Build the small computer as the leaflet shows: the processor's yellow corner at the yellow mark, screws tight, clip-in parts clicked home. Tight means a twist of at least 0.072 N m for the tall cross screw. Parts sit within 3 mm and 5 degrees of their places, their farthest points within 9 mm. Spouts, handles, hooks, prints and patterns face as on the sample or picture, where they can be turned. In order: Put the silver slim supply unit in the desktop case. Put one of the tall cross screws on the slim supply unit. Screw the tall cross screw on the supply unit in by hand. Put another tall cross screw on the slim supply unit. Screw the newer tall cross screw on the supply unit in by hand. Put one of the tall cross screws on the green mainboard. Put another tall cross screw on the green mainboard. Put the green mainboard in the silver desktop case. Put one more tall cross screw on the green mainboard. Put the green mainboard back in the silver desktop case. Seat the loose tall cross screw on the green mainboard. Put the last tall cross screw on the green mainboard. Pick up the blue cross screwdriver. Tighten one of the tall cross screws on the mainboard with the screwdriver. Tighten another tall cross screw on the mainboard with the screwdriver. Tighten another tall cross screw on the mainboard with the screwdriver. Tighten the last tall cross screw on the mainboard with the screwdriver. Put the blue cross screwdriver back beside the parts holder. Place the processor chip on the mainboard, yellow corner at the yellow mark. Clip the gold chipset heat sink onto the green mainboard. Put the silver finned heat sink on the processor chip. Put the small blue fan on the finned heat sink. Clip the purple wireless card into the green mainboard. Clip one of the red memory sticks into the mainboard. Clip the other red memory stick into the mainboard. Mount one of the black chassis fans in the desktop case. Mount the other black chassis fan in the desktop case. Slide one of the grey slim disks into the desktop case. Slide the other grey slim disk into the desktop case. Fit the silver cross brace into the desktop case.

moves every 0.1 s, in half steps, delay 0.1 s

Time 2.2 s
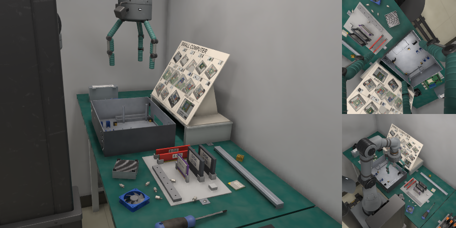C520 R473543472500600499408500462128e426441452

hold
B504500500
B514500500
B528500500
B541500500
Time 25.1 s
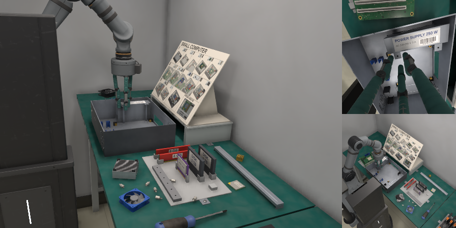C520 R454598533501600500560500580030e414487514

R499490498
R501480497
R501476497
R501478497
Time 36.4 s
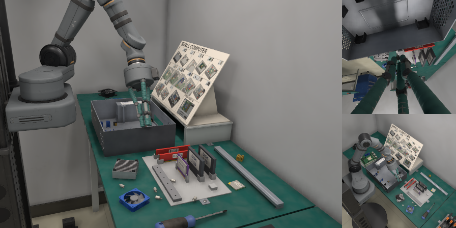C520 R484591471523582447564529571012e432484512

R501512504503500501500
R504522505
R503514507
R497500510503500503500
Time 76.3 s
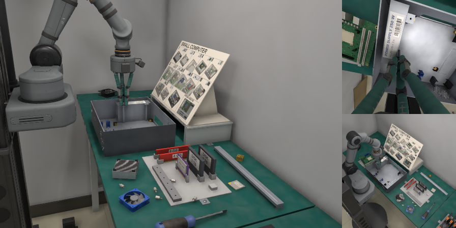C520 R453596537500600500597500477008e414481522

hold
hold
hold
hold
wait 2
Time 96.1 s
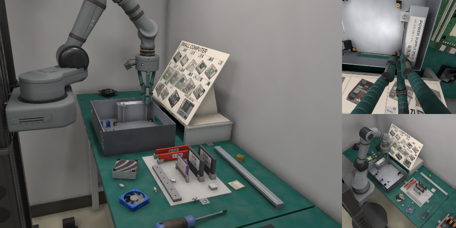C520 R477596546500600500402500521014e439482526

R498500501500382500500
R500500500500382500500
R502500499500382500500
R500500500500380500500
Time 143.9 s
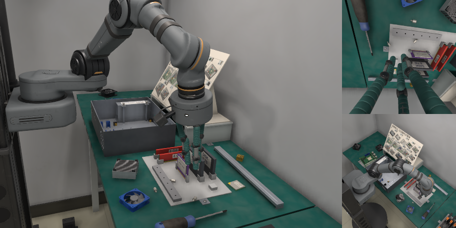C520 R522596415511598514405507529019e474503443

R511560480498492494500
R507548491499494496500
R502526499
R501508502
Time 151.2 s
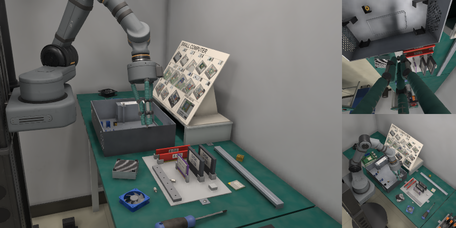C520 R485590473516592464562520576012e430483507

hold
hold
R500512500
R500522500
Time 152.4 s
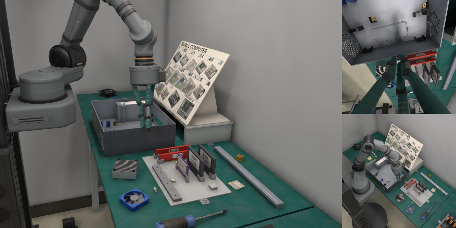C520 R484593474507598483561509579012e436483502

R499500503
hold
hold
R501494497
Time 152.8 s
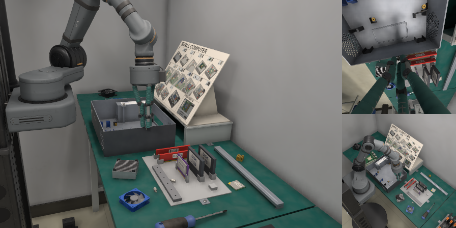C520 R484593474507598483560509579012e437483502

R503484497
R503472501501494502500
R498466516501486504500
R487472544501474504500
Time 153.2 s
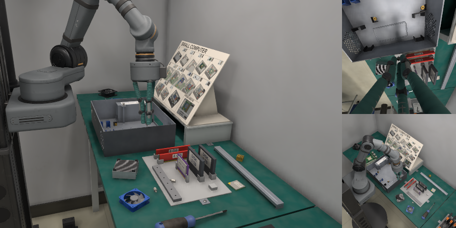C520 R484589474506599484558509581012e435482502

R480482575500462506500
R474492601499450509500
R472498619500444511500
R468502625502442510500
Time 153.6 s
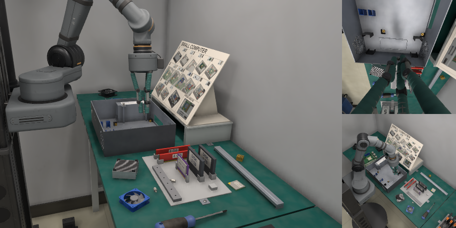C520 R479586492506599486530512595012e428480508

R467502627502440510500
R465502628502440510500
R467504627504442509500
R467504627504440509500
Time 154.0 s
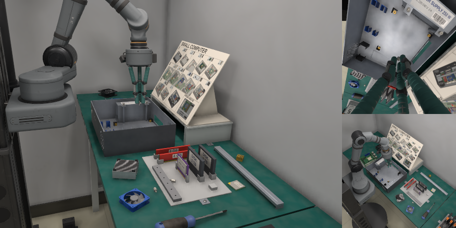C520 R472586518505599488486512598012e422479517

R468502629503440507500
R468500629505440507500e488514546
R468502629505440507500
R467502627505440507500
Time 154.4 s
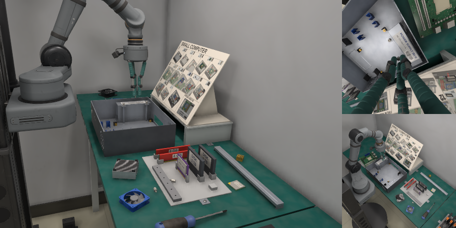C520 R465586545503600491444509583012e419481527

R471504626505440507500
R471506622505444507500
R473508614506446504500
R473514606506446504500
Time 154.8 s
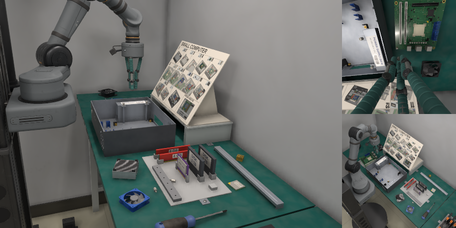C520 R458587571502600493415505552012e420485538

R476520600506448504500
R481528592506450504500
R483534582505452502500
R485542569505458502500e503538544
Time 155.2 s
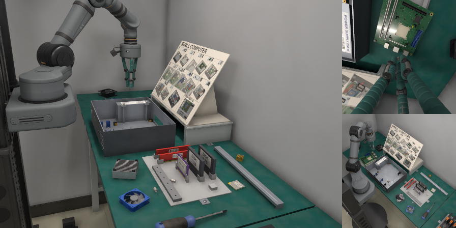C520 R452592592501600496401501516012e422491550

R488548556505462502500
R494552543506466500500
R499556530504472500500
R500552517504478500500
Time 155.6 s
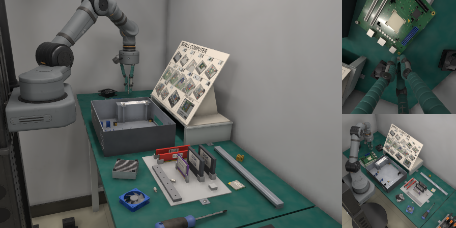C520 R449602603500600498401500488012e423499559

R501544508504484500500
R499524503
hold
R502500499
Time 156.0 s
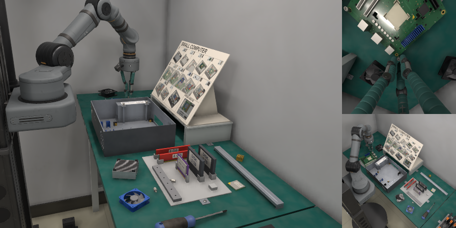C520 R449609605500600500402500478012e424503563

R502500499500500500500
hold
R504506499
R506510498
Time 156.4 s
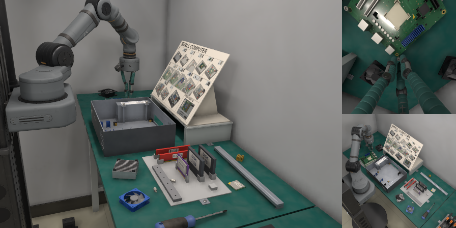C520 R449609605500600500402500478012e425503563

R507512495499500498500
R505512496
R501508497
R500504500
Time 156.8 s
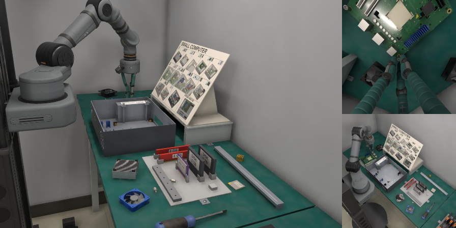C520 R450612604500600500402500478012e425504563

R500504500
hold
hold
hold
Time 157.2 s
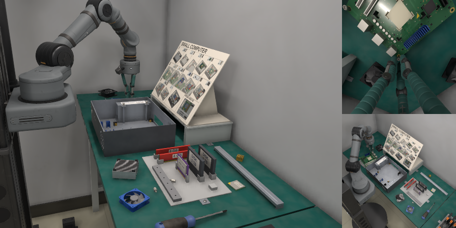C520 R450612604500600500402500478012e425505563

R501500502
hold
R501500504
R501502504
R502502506
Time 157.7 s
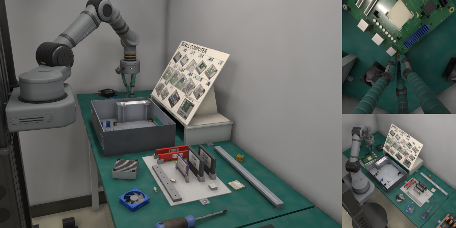C520 R450612604500600500402500478012e425505563

hold
hold
R499502498
R498502494
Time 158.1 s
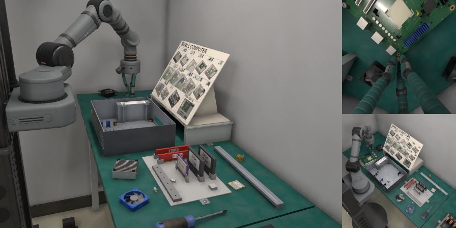C520 R451612605500600500402500478012e426505564

R497502493
hold
hold
hold
hold
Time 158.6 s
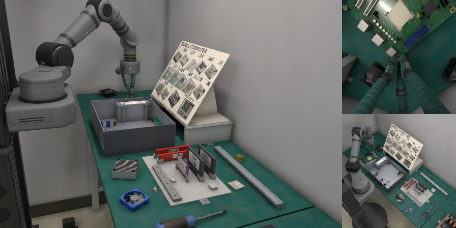C520 R450613604500600500402500478012e425505563

R502500499
R502498499
R500498500
R500496500
R500496500
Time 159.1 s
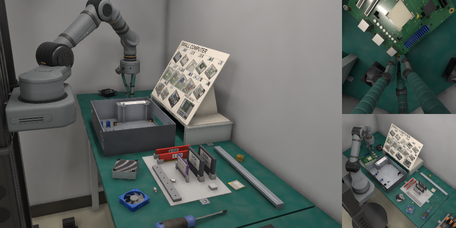C520 R450612604500600500402500478012e425504563

R500496500
hold
hold
hold
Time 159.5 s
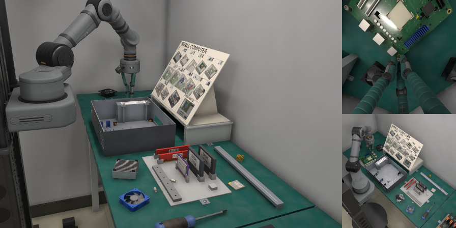C520 R450611604500600500402500478012e425504563

R498504501501502502500
R496506501
hold
R498504501
hold
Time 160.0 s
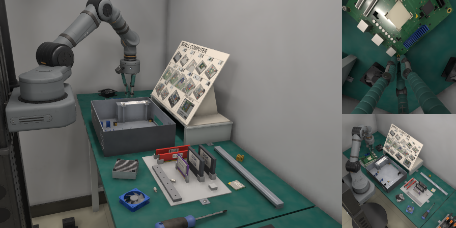C520 R450612604500600500402500479012e426504563

hold
hold
hold
R501500504
R502502506
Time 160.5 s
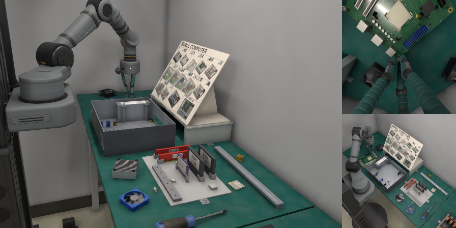C520 R450612604500600500402500479012e426504563

R502502506
R502502506
hold
hold
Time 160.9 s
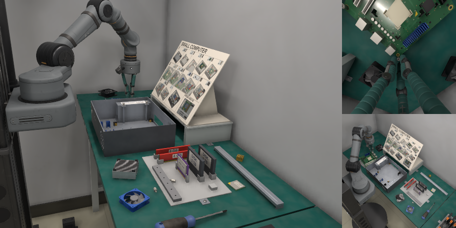C520 R450612605500600500402500479012e426505564

R499502498
R498502494
R497500493
R497500493
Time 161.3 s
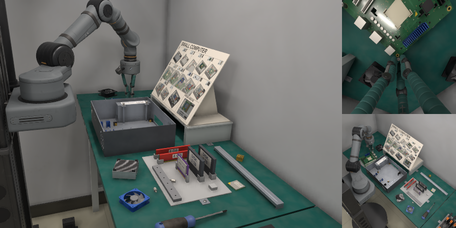C520 R450613604500600500402500479012e426505564

hold
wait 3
R500498500
hold
R500498500
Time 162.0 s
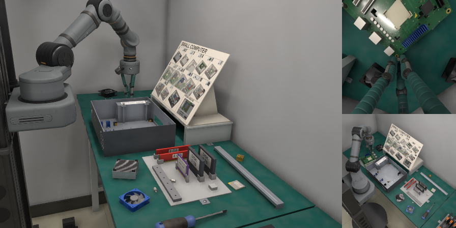C520 R450613604500600500402500479012e426505563

R500496500
R500494500
R500494500
R500498500
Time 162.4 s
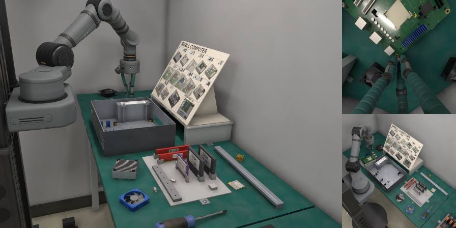C520 R450612604500600500402500479012e425504563

hold
hold
R502502499
R504504499
R504506499499500498500
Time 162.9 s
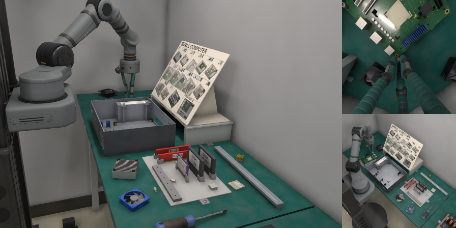C520 R450612604500600500402500479012e425504563

hold
R499502498
hold
hold
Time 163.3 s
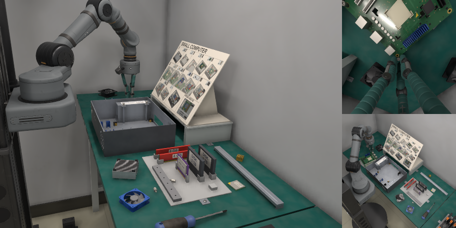C520 R450612603500600500402500479012e425504563

hold
R500502500
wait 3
R500502500
hold
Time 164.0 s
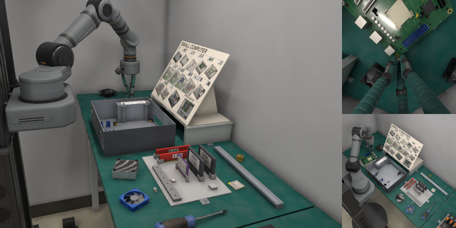C520 R450613603500600500402500479012e426504563

hold
hold
R500502500
R500504500
hold
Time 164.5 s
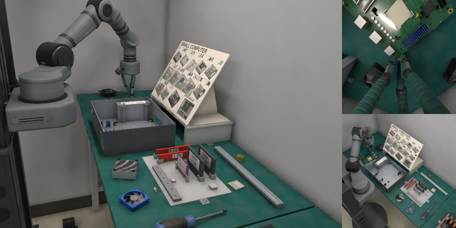C520 R450613603500600500402500479012e426505563

hold
R501502502
R501502504
R502500506
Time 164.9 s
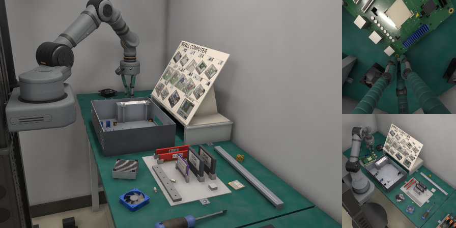C520 R450613604500600500402500479012e426505563

R502500506
R502502506
R500502504
hold
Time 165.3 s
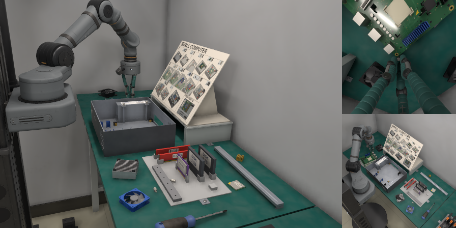C520 R451614605501600500402500479012e426506564

R499500498
R500500494
R498502490
hold
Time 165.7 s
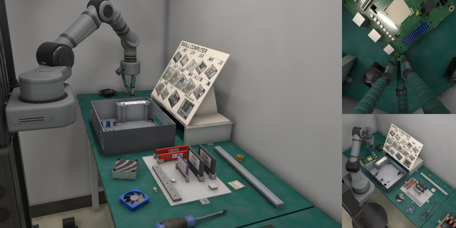C520 R451614604500600500402500479012e426505564

R499500498
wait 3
R500498500
hold
R500498500
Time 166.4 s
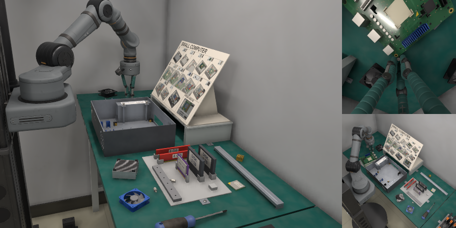C520 R450614603500600500402500479012e426505563

R500496500
R500494500
R500492500
R500490500
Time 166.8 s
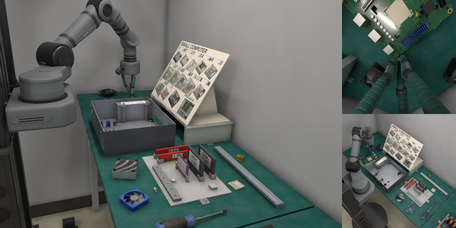C520 R450613603500600500402500479012e426505563

hold
hold
hold
R497502499501500502500
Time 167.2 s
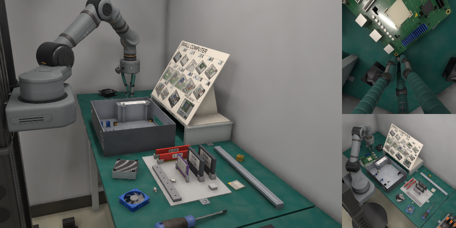C520 R450612603501600500402500479012e425504563

R497504499
R499504498
hold
R498502501500498500500
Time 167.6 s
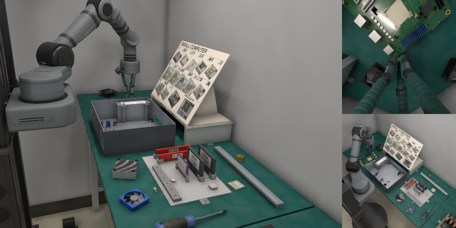C520 R450612603500600500402500479012e426504563

hold
R500500500
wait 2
R500502500
hold
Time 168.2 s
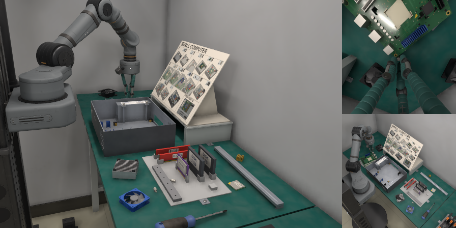C520 R450612603500600500402500478012e426504563

hold
hold
R500502500
hold
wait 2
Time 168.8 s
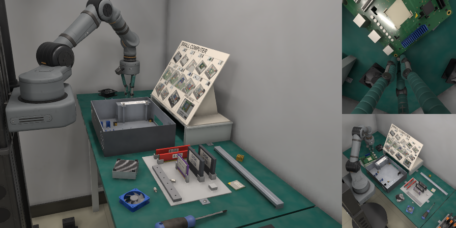C520 R450613603500600500402500478012e426504563

R500502500
R500504500
hold
hold
R501500502
